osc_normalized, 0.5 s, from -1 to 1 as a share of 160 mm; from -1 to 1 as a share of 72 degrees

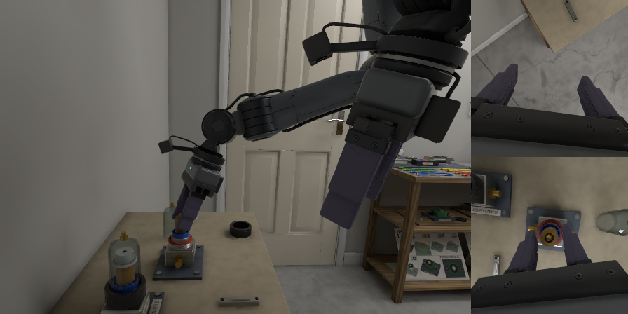R 411 -174 101, 36 10 -93, 29 -96 1, 40. L 202 116 252, 19 -17 -97, -67 -74 0, 94. Base. Camera 353 384 344, -9 -98 -19, -100 8 4

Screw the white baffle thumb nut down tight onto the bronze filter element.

[-0.002, -0.007, 0.101, 0.004, 0.005, 0.021, -0.08, 0.000, 0.000, 0.000, 0.000, 0.000, 0.000, -1.00, 0.000, 0.000, 0.000]
